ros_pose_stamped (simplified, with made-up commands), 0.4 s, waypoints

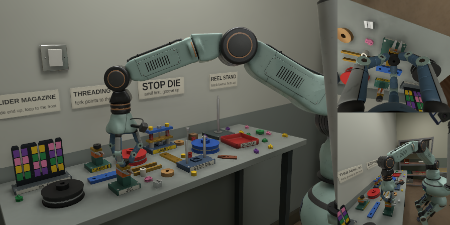R 449 435 99, 0 1 -100, 39 92 0, 22, tips 0 -19 146, 17 10 146, -16 10 146. Base. Camera -243 922 414, 70 -69 -20, -71 -70 -4
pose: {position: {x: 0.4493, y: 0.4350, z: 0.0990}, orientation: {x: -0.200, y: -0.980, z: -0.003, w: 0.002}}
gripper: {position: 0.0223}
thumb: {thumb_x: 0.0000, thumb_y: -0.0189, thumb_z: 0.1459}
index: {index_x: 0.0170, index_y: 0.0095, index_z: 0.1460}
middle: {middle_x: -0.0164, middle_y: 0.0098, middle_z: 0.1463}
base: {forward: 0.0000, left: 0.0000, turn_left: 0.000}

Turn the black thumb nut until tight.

pose: {position: {x: 0.4498, y: 0.4346, z: 0.0998}, orientation: {x: -0.601, y: -0.800, z: 0.000, w: 0.004}}
gripper: {position: 0.0074}
thumb: {thumb_x: 0.0000, thumb_y: -0.0056, thumb_z: 0.1396}
index: {index_x: -0.0012, index_y: 0.0006, index_z: 0.1360}
middle: {middle_x: 0.0007, middle_y: -0.0023, middle_z: 0.1363}
base: {forward: 0.0000, left: 0.0001, turn_left: 0.000}
